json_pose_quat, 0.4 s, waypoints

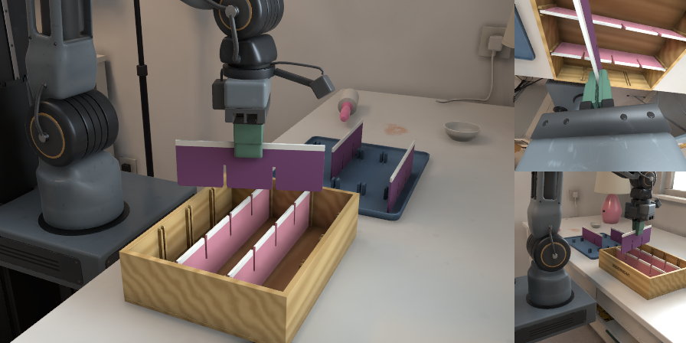R 400 -22 171, 0 0 -100, 34 -94 0, 2. Base. Camera 716 -678 440, -39 84 -39, 91 42 0
{"arm": {"position": [0.400, -0.022, 0.171], "rotation": [0.002, 0.985, 0.170, -0.003], "gripper": 0.002}, "base": [0.000, 0.000, 0.000]}

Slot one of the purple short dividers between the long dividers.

{"arm": {"position": [0.419, -0.125, 0.155], "rotation": [0.005, 1.000, 0.000, -0.001], "gripper": 0.000}, "base": [0.000, 0.000, 0.001]}
